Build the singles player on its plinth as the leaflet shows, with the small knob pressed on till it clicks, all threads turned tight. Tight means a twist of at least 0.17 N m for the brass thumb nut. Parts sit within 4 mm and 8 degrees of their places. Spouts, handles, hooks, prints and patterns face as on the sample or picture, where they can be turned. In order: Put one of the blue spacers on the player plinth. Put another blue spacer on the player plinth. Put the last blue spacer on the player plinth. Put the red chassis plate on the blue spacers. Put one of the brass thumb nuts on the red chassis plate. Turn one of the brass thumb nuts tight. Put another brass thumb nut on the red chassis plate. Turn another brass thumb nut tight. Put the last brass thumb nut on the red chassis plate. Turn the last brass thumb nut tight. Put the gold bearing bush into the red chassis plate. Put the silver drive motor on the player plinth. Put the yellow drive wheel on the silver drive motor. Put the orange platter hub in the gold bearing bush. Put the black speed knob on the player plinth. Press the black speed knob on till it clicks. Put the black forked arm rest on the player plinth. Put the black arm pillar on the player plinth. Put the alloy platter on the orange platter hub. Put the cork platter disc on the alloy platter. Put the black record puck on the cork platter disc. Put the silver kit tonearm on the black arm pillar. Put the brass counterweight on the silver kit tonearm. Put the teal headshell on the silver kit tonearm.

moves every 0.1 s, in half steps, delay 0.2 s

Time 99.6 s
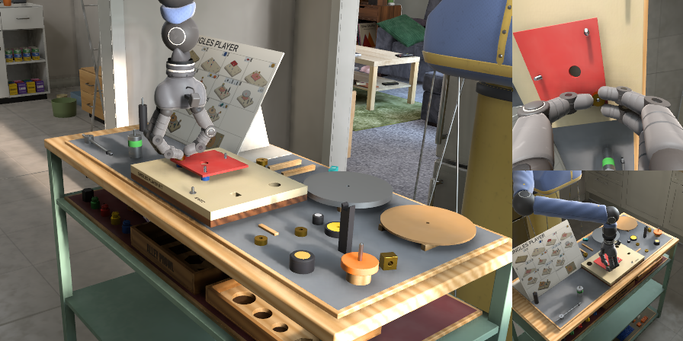C519 R462603570499600501409499459009t500482659i515510660m485517660e478496674

hold
R502500502500496500500t500506497i500497498m500496498e500496498
R503500504500494500500t500501500i500499500m500499500e499490496
R503500504500488500500t500499500i500501500m500501500e499492496
R500500502500476500500t500497500i500503500m500503500
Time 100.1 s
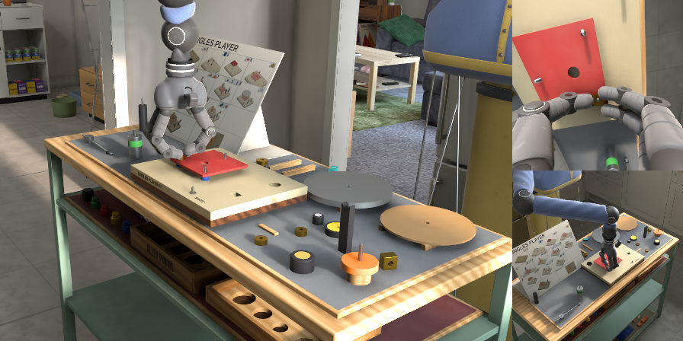C519 R462603570499600501408499460009t500482659i515510660m485517660e478495674

R502500502500444500500t500495500i500505500m500505500
R503498504502416500500t500495500m500504500e499486494
R502498502502404500500t500497500i500504501m500501500
R504498499502400500500t500499500i500503501
R504496497500400500500t500501500i500502500e499480494
